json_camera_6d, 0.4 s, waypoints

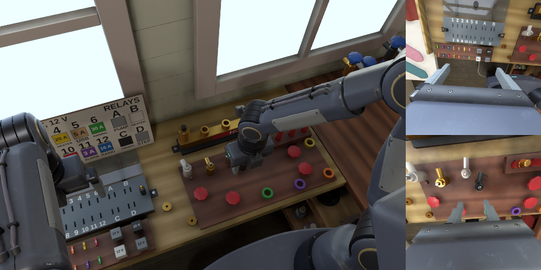R 115 86 890, -1 53 85, 94 -29 19, 48. L -257 129 632, -1 53 85, 94 -29 19, 110. Base. Camera 884, 1 -53 -85
{"right": {"position": [0.115, 0.086, 0.890], "rotation": [-0.346, -0.799, 0.491, 0.938, -0.290, 0.189], "gripper": 0.048}, "left": {"position": [-0.257, 0.129, 0.632], "rotation": [-0.350, -0.796, 0.495, 0.937, -0.294, 0.191], "gripper": 0.110}, "base": [0.000, 0.000, 0.000]}

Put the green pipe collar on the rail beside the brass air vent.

{"right": {"position": [0.178, 0.144, 0.901], "rotation": [-0.346, -0.797, 0.495, 0.938, -0.291, 0.186], "gripper": 0.048}, "left": {"position": [-0.257, 0.129, 0.632], "rotation": [-0.350, -0.796, 0.493, 0.937, -0.293, 0.192], "gripper": 0.110}, "base": [0.000, 0.000, 0.000]}
